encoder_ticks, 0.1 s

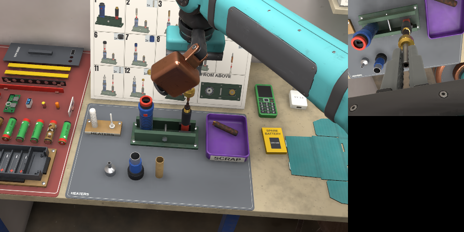R joints 4 7 88 0 85 -147, 732 -43 215, 0 0 -100, -60 -80 0, 9. Camera 291 373 814, 49 -42 -77, -60 -80 5
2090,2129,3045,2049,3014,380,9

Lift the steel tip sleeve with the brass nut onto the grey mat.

2090,2131,2996,2049,3062,383,0
